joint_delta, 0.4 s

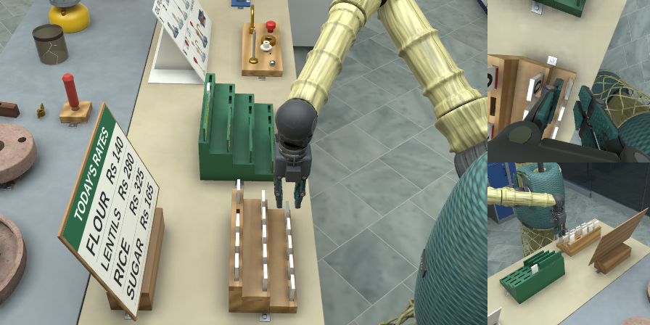R joints 132 43 62 131 -65 -75 -25, 516 -112 110, -1 -1 -100, -98 -20 1, 30. Torso joints 474. Camera 459 763 1027, 14 -72 -68, -98 -21 2

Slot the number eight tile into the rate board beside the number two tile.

R496500496503494508502500
